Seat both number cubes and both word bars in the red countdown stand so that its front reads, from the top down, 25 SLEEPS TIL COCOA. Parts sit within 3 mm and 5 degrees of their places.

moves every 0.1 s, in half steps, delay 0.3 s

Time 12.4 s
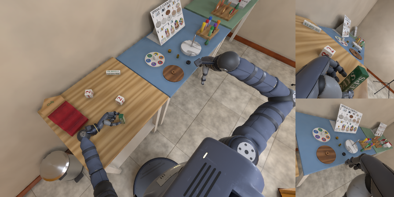C561 R572644371500600500501500600096t515488623i521606624m504606625r487607622l472604602e643627323 L459712332596526506505504400017t515476624i515431625m506456573r490460565l479461559e450705235

Lt500497500i500503500r500500501l500500501
Lt500497500
Lt500497500i500503500
Lm500500499r500500499l500500499
Lt500494498i500506498m500500497r500500497l500500498
L500498500t500493498i501507498l501500497
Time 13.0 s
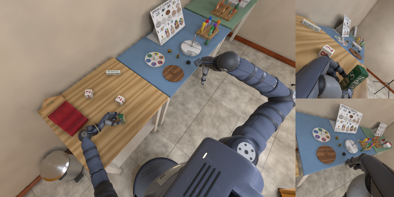C561 R572644371500600500501500600096t515488623i521606624m504606625r487607622l472604602e643627323 L459712332596526506505504400013t515473624i516433625m506456574r490460566l479461560e450705235

L500492500t500492498i501508498m500500497r500500497
L497484499499498503500m500500497r500500497l501499497
L485474498496492509500m500500497r500500497
L467466497494486520500m500500497r500500497l500500498
L442464493490478534500m500500497r500500497l500500498
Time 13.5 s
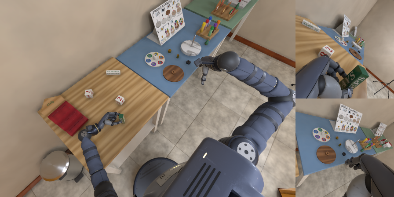C561 R572644371500600499501501600096t515488623i521606624m504606625r487607622l472604602e643627323 L459710332596527506506504400011t515472624i516435625m506456570r490460562l479461556e450705235

L423468493486470546500
L411474493482466555500m500500497r500499497l500499498
L407476494480462559500
L405478495479460562500
L406478496479460562500t502492498m500499498r499499499l500499499
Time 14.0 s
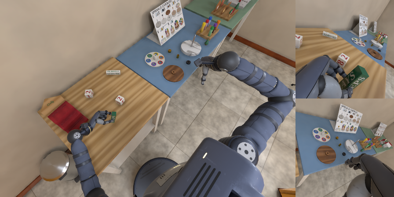C561 R572644370500600500501500600096t515488623i521606624m504606625r487607622l472604602e643627323 L441703331577560522528498404011t515472624i516435625m506456566r490460558l479460553e438700227

L406480496479460562500e470474512
L406482496480462564500
L407484498479462562500r500498499
L406486499479460562500
L408492500479460562500
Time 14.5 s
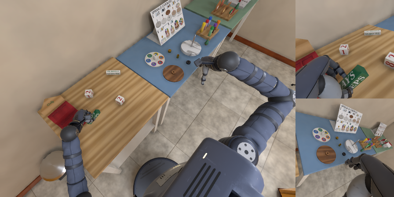C561 R572644371500600500501500600096t515488623i521606624m504606625r487607622l472604602e643627323 L410699330513596524563511423012t516472624i515435625m506455563r490458556l478458551e427692227

L417498502479464557500
L434508503483472545500
L453518500488480533500
L474522500493488519500
L490518499498494508500t500492498
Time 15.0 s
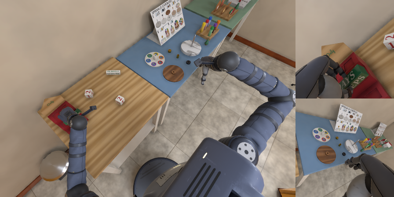C561 R572644371500600500501500600096t515488623i521606624m504606625r487607622l472604602e643627323 L387697330463593506574533441012t516472624i515435625m506455563r490457556l478458551e425688236

L497512499499498503500
hold
hold
hold
L495508503492502502500
